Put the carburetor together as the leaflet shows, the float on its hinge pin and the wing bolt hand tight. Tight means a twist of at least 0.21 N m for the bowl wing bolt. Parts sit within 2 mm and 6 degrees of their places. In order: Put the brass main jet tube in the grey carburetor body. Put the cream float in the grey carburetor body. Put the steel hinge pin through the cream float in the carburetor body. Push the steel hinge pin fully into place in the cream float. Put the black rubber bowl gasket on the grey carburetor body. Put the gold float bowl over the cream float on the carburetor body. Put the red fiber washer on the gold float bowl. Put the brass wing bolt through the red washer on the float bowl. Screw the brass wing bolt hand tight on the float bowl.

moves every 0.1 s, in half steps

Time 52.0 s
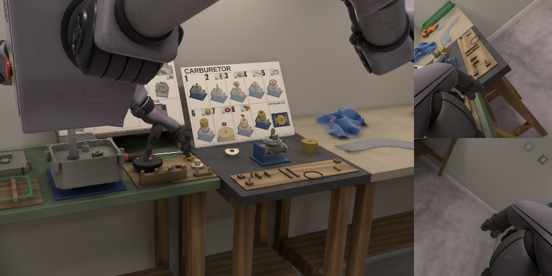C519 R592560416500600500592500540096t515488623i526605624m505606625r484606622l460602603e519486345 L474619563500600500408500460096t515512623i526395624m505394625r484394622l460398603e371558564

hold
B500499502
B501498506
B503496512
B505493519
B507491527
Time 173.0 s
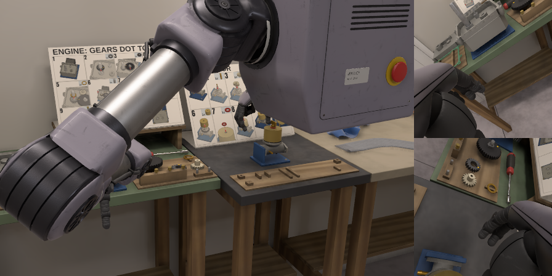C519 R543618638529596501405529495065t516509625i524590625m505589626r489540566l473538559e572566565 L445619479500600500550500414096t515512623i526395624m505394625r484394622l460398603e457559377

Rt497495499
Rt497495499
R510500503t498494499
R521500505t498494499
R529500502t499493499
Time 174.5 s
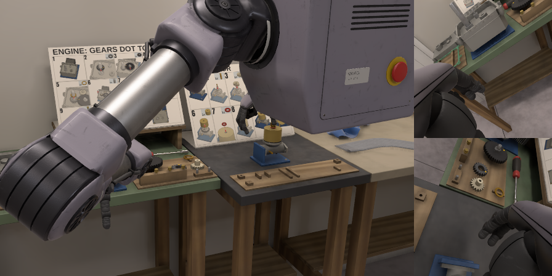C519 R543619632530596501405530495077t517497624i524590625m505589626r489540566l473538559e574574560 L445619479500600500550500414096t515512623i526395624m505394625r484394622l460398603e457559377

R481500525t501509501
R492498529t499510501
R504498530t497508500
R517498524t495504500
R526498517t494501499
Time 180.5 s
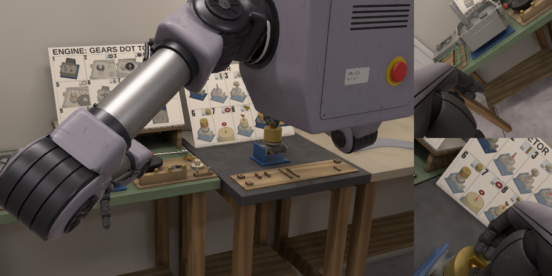C519 R556616635500600500450500587018t515531624i522563625m505564625r489540566l473538560e594594543 L445619479500600500550500414096t515512623i526395624m505394625r484394622l460398603e457559377

Rt500503500i500497500m500496500
Ri500496500
Ri500496500m500496500
Rt500502500i500496500m500496500
Rt500502500i500496500m500496500
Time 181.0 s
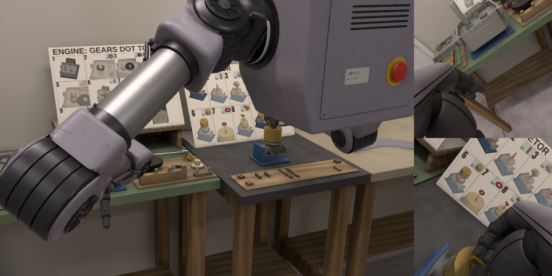C519 R556616635500600500450500587009t515534624i521558625m505558625r489540566l473538560e594594543 L445619479500600500550500414096t515512623i526395624m505394625r484394622l460398603e457559377

Rt500502501i500496500m500495500
Rt500502501i500496500m500495500
Rt500503500i500495500m500495500
Rt500502500m500499500
Rt501513496i500495498m500495497r500500499l500500499
Rt503527488i499488494m500488493r500500497l500500497
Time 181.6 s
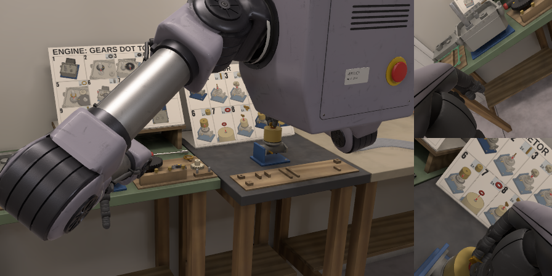C519 R556616636500600500450500587002t515536625i521554626m505554626r489540566l473538560e594594543 L445619479500600500550500414096t515512623i526395624m505394625r484394622l460398603e457559377

Rt505537479i499482490m500482488
Rt505536480r500500497l500500497
Ri499482491m500480488r500500497
R500500500500500500500r500500497l500500498
Rr500500497l500500498
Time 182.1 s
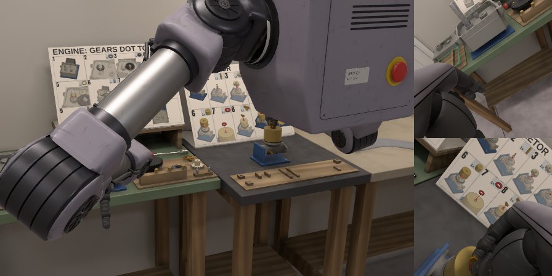C519 R556616635500600500450500587000t515538624i521553625m505554625r489540561l473538555e594594543 L445619479500600500550500414096t515512623i526395624m505394625r484394622l460398603e457559377

hold
Rr500501497l500501498
hold
R502500500498514500500
R504500499498530500500r500501498l500501498
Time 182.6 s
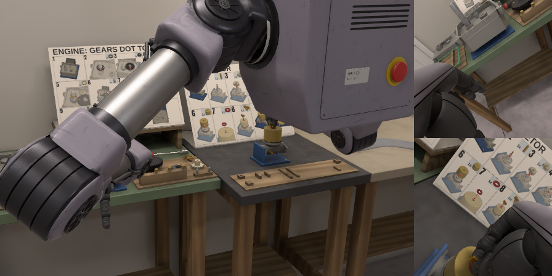C519 R556616635499600500456499590000t515539624i521553625m505554626r488541557l473539553e593594542 L445619479500600500550500414096t515512623i526395624m505394625r484394622l460398603e457559377

R504500499498538498500
R504500499498540498500t506535481m500478487r500501499l500501499
R504500499500540498500
R504500499500540498500
R502500500498540498500
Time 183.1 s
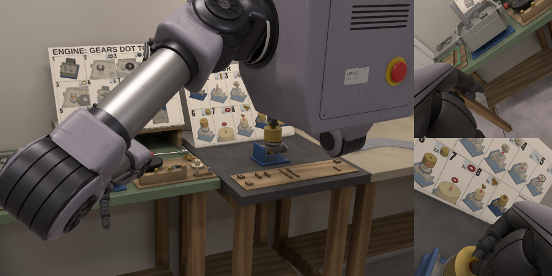C519 R556616635500600501489499599000t514539624i521552624m505555626r488543556l472540551e586595539 L445619479500600500550500414096t515512623i526395624m505394625r484394622l460398603e457559377

R502498500498540498500i499483492m500477485
R504498499498540500500
R504500499500540500500
R504500499498540498500
R504500498498540498500
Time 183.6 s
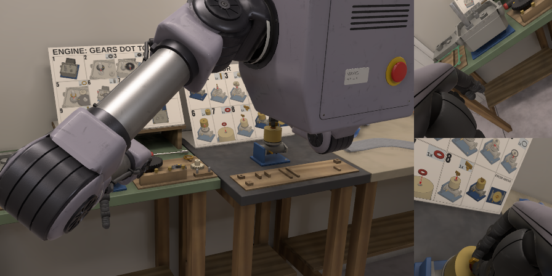C519 R556616636500600500524500597000t513539624i521551624m505555626r488543556l472540551e578593539 L445619479500600500550500414096t515512623i526395624m505394625r484394622l460398603e457559377

R504500498498540500500
R504500498498540500500
R504500498498540498500
R504500498498540498500
R504500498498540500500t509535482i499485493m500476484
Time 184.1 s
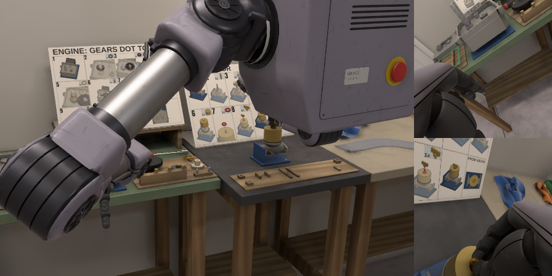C519 R556616636500600500556500583000t513539623i521551624m505555626r488543556l472540551e572590541 L445619479500600500550500414096t515512623i526395624m505394625r484394622l460398603e457559377

R504500498498540500500
R503500496498532498500
R501500496498522498500
R501500496498516500500
R501500496498514500500
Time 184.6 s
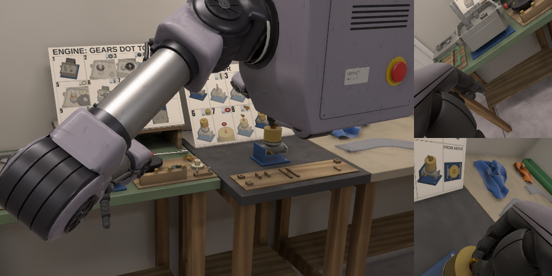C519 R556616636500600500572500569000t514539624i521551625m505555626r488543556l472540551e568586544 L445619479500600500550500414096t515512623i526395624m505394625r484394622l460398603e457559377

R501500496498514500500
R501500496500514500500
R501500496498514500500
R501500496498514500500t510535481m500475483
R501500496498514500500
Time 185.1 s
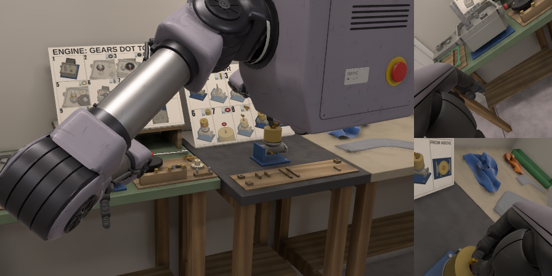C519 R556616636500600500580500560000t514539624i521551625m505555626r488543556l472540551e566584546 L445619479500600500550500414096t515512623i526395624m505394625r484394622l460398603e457559377

R501500496498514500500
R501500496498514500500
R501500496498514500500
R501500496498514500500
R501500496498514500500
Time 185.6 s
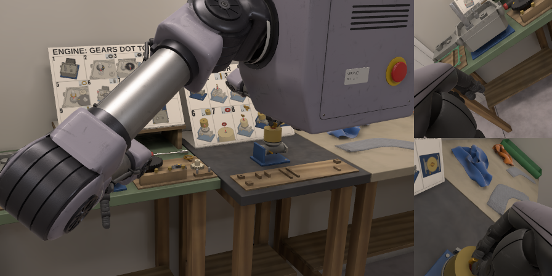C519 R556616636500600500586500551000t514539624i521551625m505555626r488543556l472540551e565582548 L445619479500600500550500414096t515512623i526395624m505394625r484394622l460398603e457559377

R501500496498516500500
R501500496498516500500
R501500496498514500500
R501500496498514500500
R501500496498514500500
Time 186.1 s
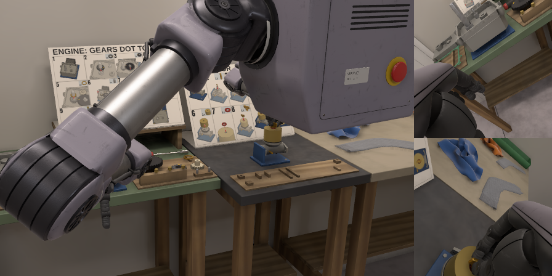C519 R556616636500600500591500541000t514539624i521551625m505555626r488543556l472540551e564579550 L445619479500600500550500414096t515512623i526395624m505394625r484394622l460398603e457559377

R501500496498516500500t510535481i499486493m500474482
R501500496498516500500
R499500496498514500500
R499500496498514500500
R499500496500514500500
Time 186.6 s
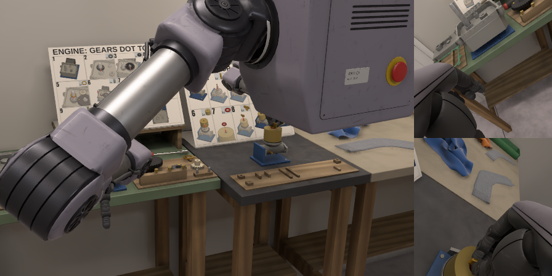C519 R557616636500600500595500530000t514539624i521551624m505555626r488543556l472540551e562576552 L445619479500600500550500414096t515512623i526395624m505394625r484394622l460398603e457559377

R501500496498516500500
R499500496498516500500
R499500496498514500500
R499500496498514502500
R499500496498516502500
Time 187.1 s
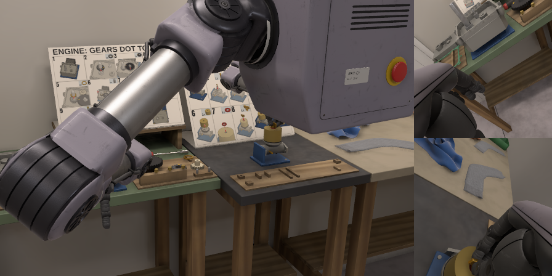C519 R557616636500600500598500519000t514538624i521551624m505555626r488543556l472540551e561572555 L445619479500600500550500414096t515512623i526395624m505394625r484394622l460398603e457559377

R499500496498516500500
R500500498500496500500
hold
hold
hold
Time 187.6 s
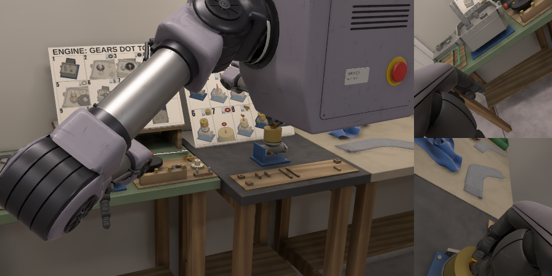C519 R557616636500600501598500520000t515538624i521551624m505555626r488543556l472540551e561572555 L445619479500600500550500414096t515512623i526395624m505394625r484394622l460398603e457559377

Rt511535481i499487494m500474481
Rt506521492i499493497m500484491
Rt500502500i500499500m500498500
Rt500499500i500501500m500501500
hold
Rt501500499i500501499m500500499
Rt501500499m500500499
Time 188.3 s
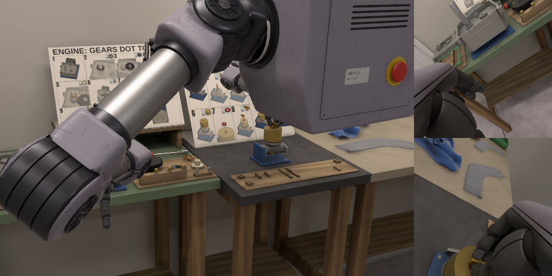C519 R557616636500600500598500519004t514536624i521553625m505557626r488543556l472540551e561572555 L445619479500600500550500414096t515512623i526395624m505394625r484394622l460398603e457559377

Rt500496500i500504500m500504500
Rt501492500i501510501m500508499r500498504l500499504
Rt501490500i501512501m500510499r500497506
Rt500492500i501511500m500509499r500498507l500499505
Ri501507500m500505500r500500506l500499504
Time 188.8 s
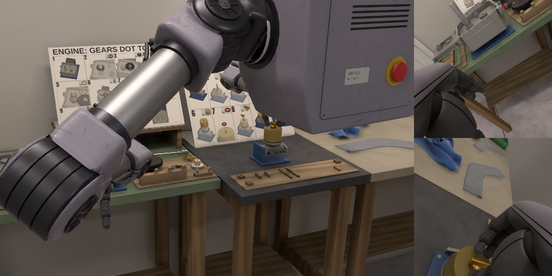C519 R557617636500600500598500519026t515526624i522566625m505568625r489540562l473539555e561572555 L445619479500600500550500414096t515512623i526395624m505394625r484394622l460398603e457559377

Rl500499504
R500492502r500500502
R500472502
R498456500500494500500t500497500i500504500m500503500
R494452497500484500500t500493500i501507500m500506500
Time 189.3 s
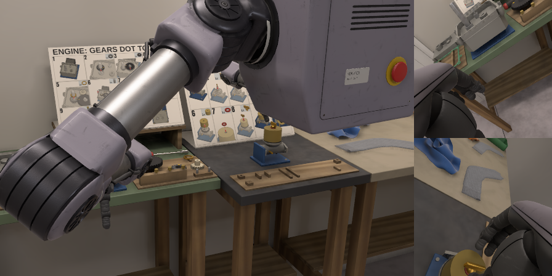C519 R556611636500600501598500520032t515524624i523570625m505571625r489540566l473538559e561572555 L445619479500600500550500414096t515512623i526395624m505394625r484394622l460398603e457559377

R489458493500474500500t500490500i501509500m500509500
R485462494500468500500t500489500i501510500m500510500
R483464494500464500500t500491500i501508500m500508500
R483468494500464500500m500505500
R483468492500464500500
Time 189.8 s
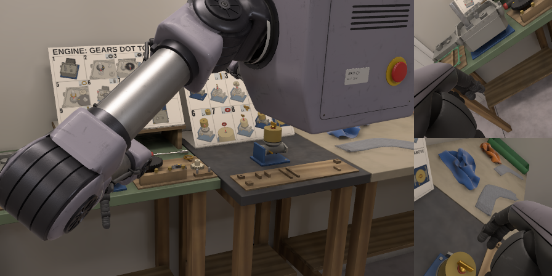C519 R553601634500600500588500547059t514510624i524583625m505583625r489540566l473538559e560577550 L445619479500600500550500414096t515512623i526395624m505394625r484394622l460398603e457559377

R483468492500464500500
R485468494500464500500
R485468494500464500500
R483468492500466500500
R483468492500464500500
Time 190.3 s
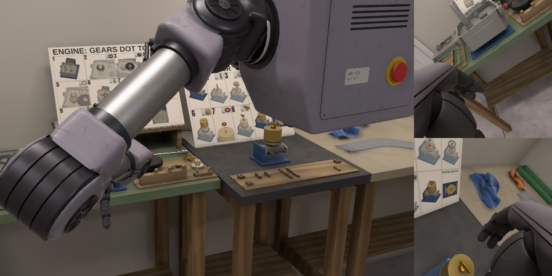C519 R549593633500600500569500572060t514509624i524584625m505584625r489540566l473538559e560580546 L445619479500600500550500414096t515512623i526395624m505394625r484394622l460398603e457559377

R485470494500466500500
R487474496500472500500
R489480495500478500500
R494486497500484500500
R496492499500490500500
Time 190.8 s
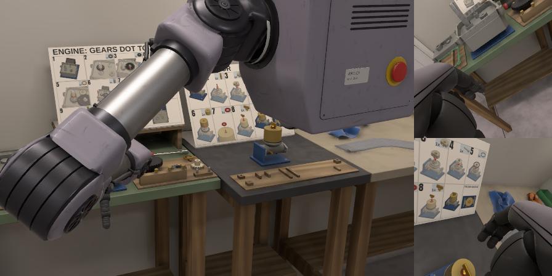C519 R545587631500600500550500587060t514509624i524584625m505584625r489540566l473538559e559580545 L445619479500600500550500414096t515512623i526395624m505394625r484394622l460398603e457559377

hold
hold
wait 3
R502500498
hold
hold
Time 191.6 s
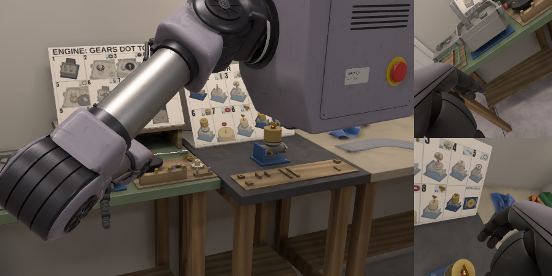C519 R545587631500600500549500587060t514509624i524584625m505584625r489540566l473538559e559580545 L445619479500600500550500414096t515512623i526395624m505394625r484394622l460398603e457559377

hold
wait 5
R502504502500488500500t501503500i500498500m500499500
R504508501500474500500t501507500i499495500m500495500
R508514501500458500500t500509500i499492500m500492500
R508518503500446500500t500511500i499490500m500490500
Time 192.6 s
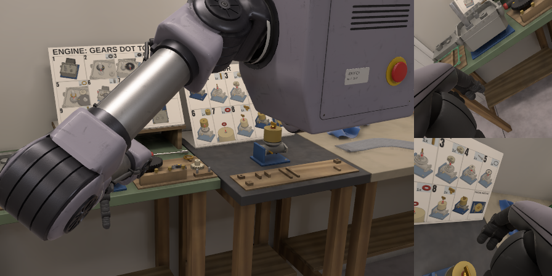C519 R546588631500600500533500594049t515515624i523579625m505579625r489540566l473538559e562583544 L445619479500600500550500414096t515512623i526395624m505394625r484394622l460398603e457559377

R508520503500442500500t500511500i499489500m500490500
R511520505500440500500t500510500i499489500m500489500
R511520505500438502500t500503500i500497500m500499499
R510520503500438502500t501508498i500496499m500495498r500500499l500500499
R508520503500440502500t500499500i500499500m500498500r500500501l500500501
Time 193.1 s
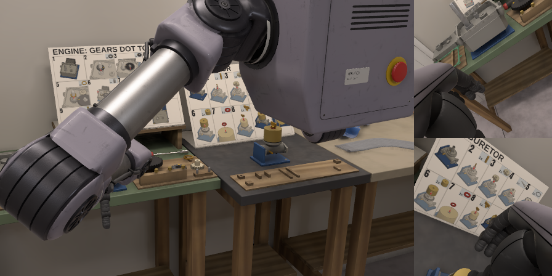C519 R548593632500600500480500598025t515528624i522567625m505569624r489540565l473538559e576589545 L445619479500600500550500414096t515512623i526395624m505394625r484394622l460398603e457559377

R508520503500440500500t500501501i500497501m500497501r500500501l500500501
R511520505500440500500t499501501i500498501m500497501
R510520503500438502500t501514497i500494499m500494498r500500498l500500498
R510520503498440502500t500501500i500499500m500499500r500500499l500500499
R510522503498440502500t500498501m500500501r500500501
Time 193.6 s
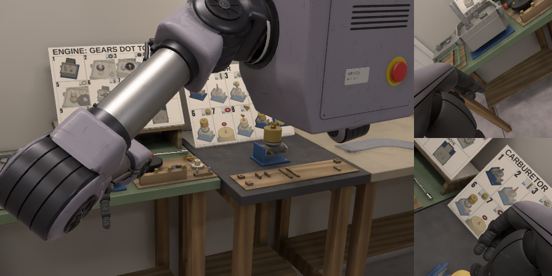C519 R551599633500600500432500573011t516536623i522562625m505562624r489540565l473538559e592589550 L445619479500600500550500414096t515512623i526395624m505394625r484394622l460398603e457559377

R509520505500440502500r500500501l500500501
R511520505500440500500
R511520505500440500500
R511520505498440502500
R509520505498438502500
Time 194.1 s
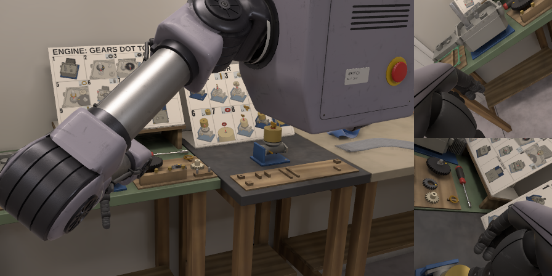C519 R553604634500600500404500527018t515530625i522563626m505563626r489540566l473538560e599582557 L445619479500600500550500414096t515512623i526395624m505394625r484394622l460398603e457559377

R509520505500440500500
R508520503500440500500
R508520503500440500500
R508518503500442500500
R506516503500448500500
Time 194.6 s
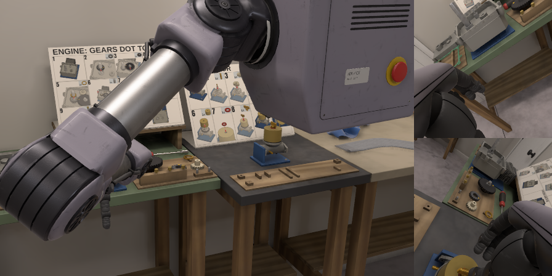C519 R555609635500600499403499474018t515530625i522563626m505563626r489540566l473538560e593571567 L445619479500600500550500414096t515512623i526395624m505394625r484394622l460398603e457559377

R506514501500460500500
R504512501502472500500
R502516500502486498500
R500520500500494498500
R500522500
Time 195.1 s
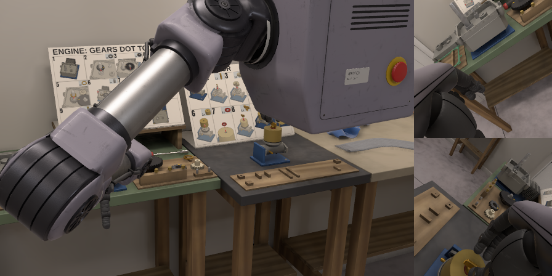C519 R556614635500600500412500453018t515530625i522563626m505563626r489540566l473538560e587563571 L445619479500600500550500414096t515512623i526395624m505394625r484394622l460398603e457559377

R502520502500500500500
R500514500
hold
R500500500
hold
hold
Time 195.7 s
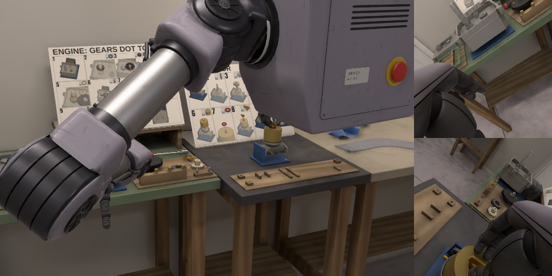C519 R556616635500600500412500453018t515530625i522563626m505563626r489540566l473538560e587562571 L445619479500600500550500414096t515512623i526395624m505394625r484394622l460398603e457559377

hold
Rt500505500i500496500m500496500
Rt500507500i499494500m500494500
Ri499494500m500494500
Rt500506500i499494500m500494500
Rt500506500i499494500m500494500
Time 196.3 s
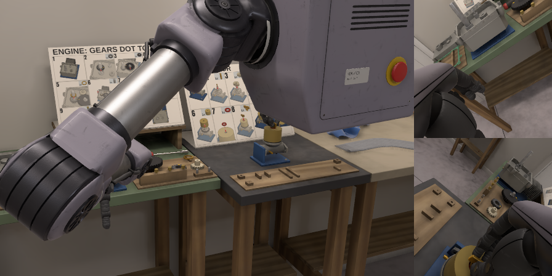C519 R557616635500600500412500453003t515537625i521556626m505555626r489540566l473538560e587562571 L445619479500600500550500414096t515512623i526395624m505394625r484394622l460398603e457559377

Rt500502499i500498499m500499499
Rt502516493i499492496m500493495r500500498l500500499
Rt504530485i499486493m500487491r500500497l500500497
R500500502500502500500t505537479i498481491m500482489r500500497
R498500502502512500500r500500497l500500498
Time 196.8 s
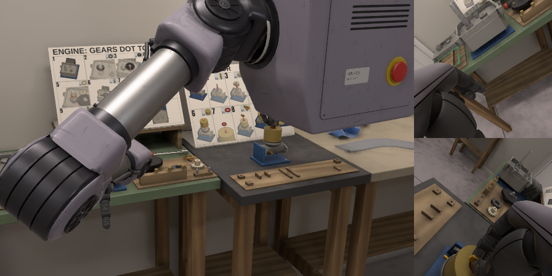C519 R557617635500600500411500455000t515540624i521554625m505555625r489540563l473538557e587562571 L445619479500600500550500414096t515512623i526395624m505394625r484394622l460398603e457559377

R498500502502524498500t504529485i499486493m500484491r500500497l500500498
R498500500502528500500t504527487i499487494m500485492r500500497l500500498
R498500500500528500500t505531485i499485494m500483491r500500497l500500498
R498500502500526500500t506534482i499484493m500481490r500501497l500501498
R498500502500524500500t507536480i499484492m500480488l500501498
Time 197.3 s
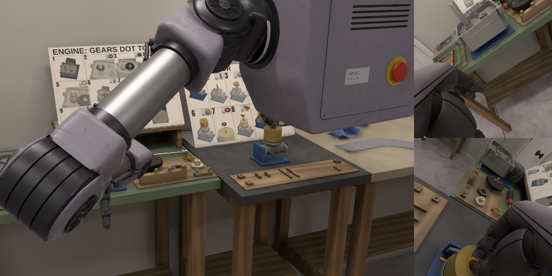C519 R556617635500600500403500476000t513539624i521552625m505556626r488541558l473538554e592571566 L445619479500600500550500414096t515512623i526395624m505394625r484394622l460398603e457559377

R498500502502522500500r500501498l500501498
R498500502502520500500t508536480r500501498l500501498
R498500502500520500500
R499500504500520500500
R499498504500514500500
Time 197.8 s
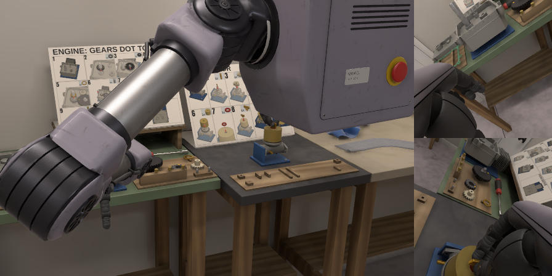C519 R556617635500600500400500493000t511539624i521551624m505556626r488542556l472539551e596576562 L445619479500600500550500414096t515512623i526395624m505394625r484394622l460398603e457559377

R499498504502510500500t511537479i499486493r500501500l500501499
R499500504502508500500
R499500504502508500500
R499500504500508500500
R499500504500508500500
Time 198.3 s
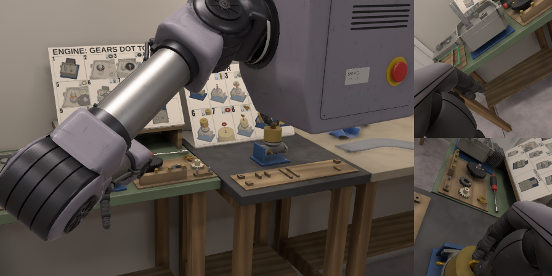C519 R556617635500600500400500499000t511539624i521551624m505557626r488543556l472540551e597578561 L445619479500600500550500414096t515512623i526395624m505394625r484394622l460398603e457559377

R499500504500508500500
R499500504502510500500t513537480m500478487
R501500504502510500500
R501500504502508500500
R501500504500508500500
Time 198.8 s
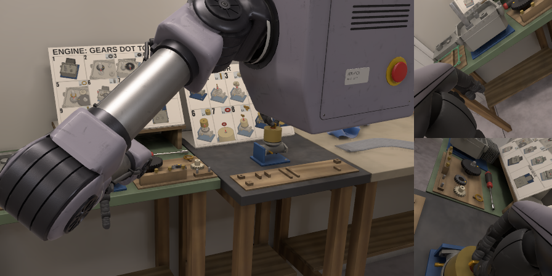C519 R556617635500600500400500504000t512539624i521550624m505557626r488543556l472540551e598580560 L445619479500600500550500414096t515512623i526395624m505394625r484394622l460398603e457559377

R501500504500508500500t513538478i499488494m500477486
R501500504500508498500
R500500500500498500500
hold
Rt514538479i499489495
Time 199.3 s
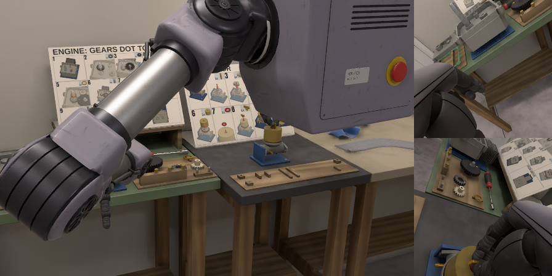C519 R556616635499600500400499504000t512539624i521550624m505557626r488543556l472540551e599580559 L445619479500600500550500414096t515512623i526395624m505394625r484394622l460398603e457559377

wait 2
Rt510526489i499493497m500484492
Rt502506498i500498499m500496498
Rt500499500i500501500m500501500
hold
R500500502t501500500i500501500
Rt501500500i500501500m500501500
Rt501497500i500504500m500503500
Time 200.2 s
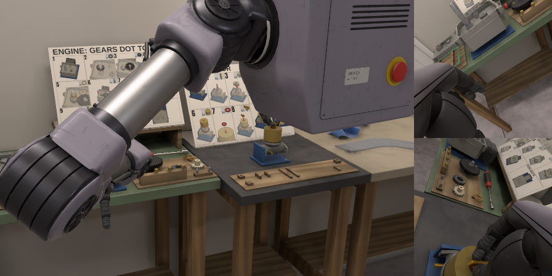C519 R556616635499600500400499505005t511536624i521552624m505560626r488543556l472540551e599580559 L445619479500600500550500414096t515512623i526395624m505394625r484394622l460398603e457559377

Rt502493500i501509501m500507499r500499504l500499503
Rt503490500i501512501m500509499r500498506l501497505
Rt502491500i501512501m500508499r500498507l501498506
Ri501508501m500504500r500499505l500499505
Rt501498500m500501500r500499504
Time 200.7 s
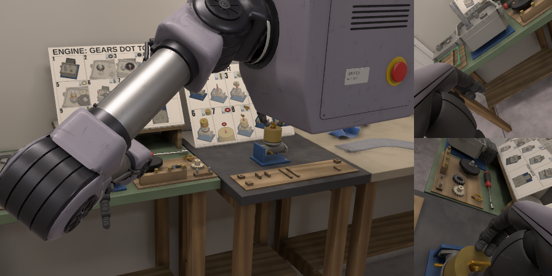C519 R556616635499600500400499505029t514525624i522568625m505570625r489540564l473538558e599580559 L445619479500600500550500414096t515512623i526395624m505394625r484394622l460398603e457559377

Ri500502500l500500502
hold
R500494500
R500476498
R499454494t500498500i500502500m500502500
R495434478t500494500i501506500m500505500
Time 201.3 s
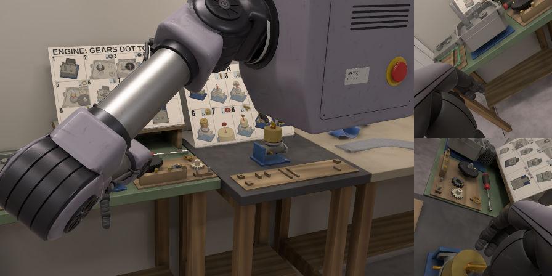C519 R556612634499600500400500505031t515524624i523570625m505570625r489540566l473538559e599579560 L445619479500600500550500414096t515512623i526395624m505394625r484394622l460398603e457559377

R493424461t500491500i501509500m500508500
R489420445t500489500i501510500m500510500
R489424443t500490500i501509500m500510500
R489432447m500506500
R493446457
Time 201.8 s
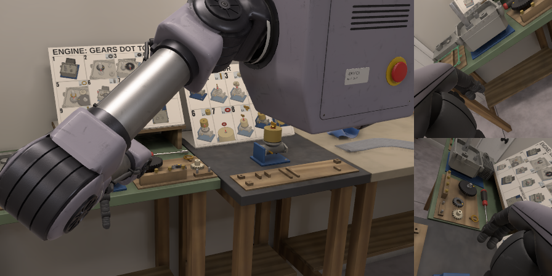C519 R554593622500600501400500505058t515510625i524583625m505584625r489540566l473538559e604582557 L445619479500600500550500414096t515512623i526395624m505394625r484394622l460398603e457559377

R494460467
R495474478
R497486490
hold
R500500500
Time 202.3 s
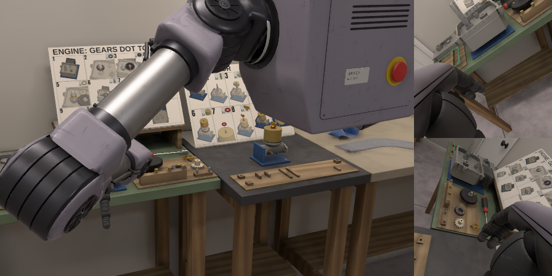C519 R553586617500600500400500505059t515509624i524584625m505584625r489540566l473538559e604582557 L445619479500600500550500414096t515512623i526395624m505394625r484394622l460398603e457559377

hold
hold
hold
hold
hold
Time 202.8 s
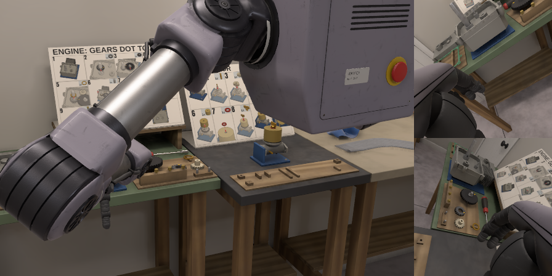C519 R553586617500600500400500505059t515509624i524584625m505584625r489540566l473538559e604582557 L445619479500600500550500414096t515512623i526395624m505394625r484394622l460398603e457559377

hold
hold
hold
hold
hold
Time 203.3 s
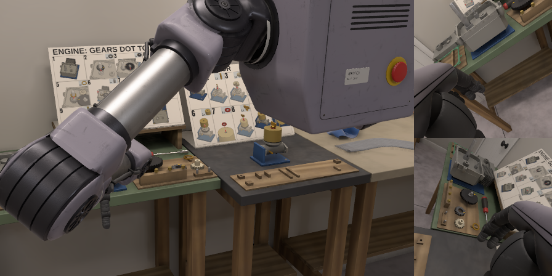C519 R553586617500600500400500505059t515509624i524584625m505584625r489540566l473538559e604582557 L445619479500600500550500414096t515512623i526395624m505394625r484394622l460398603e457559377

done
